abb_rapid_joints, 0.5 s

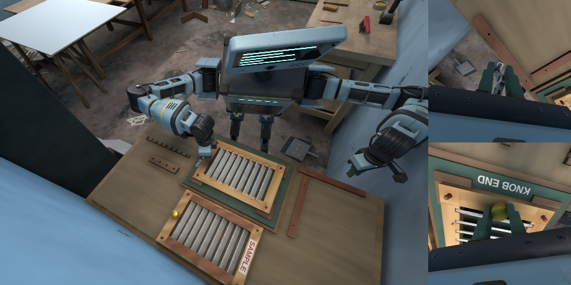R joints 142 48 -97 121 -75 90 153, 430 -193 940, 0 0 -100, -99 -16 0, 29. L joints 151 70 -103 110 -76 100 61, 453 379 980, 0 0 -100, 35 -94 0, 20. Torso joints 331. Base. Camera 832 -50 1675, -54 -14 -83, -17 98 -6
T_ROB_R: MoveAbsJ [141.6,47.7,-96.9,121.1,-75.1,89.5,153.5], vmax, fine, tool0;
T_ROB_R: g_MoveTo 28.8;
T_ROB_L: MoveAbsJ [151.1,69.5,-102.7,110.2,-75.7,100.1,61.2], vmax, fine, tool0;
T_ROB_L: g_MoveTo 20.0;
Set_torso [331.1];
Set_base [0.0,0.0,0.0];

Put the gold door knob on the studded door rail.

T_ROB_R: MoveAbsJ [141.5,47.6,-97.0,121.2,-75.2,89.5,154.3], vmax, fine, tool0;
T_ROB_R: g_MoveTo 43.8;
Set_base [0.0,0.1,0.0];
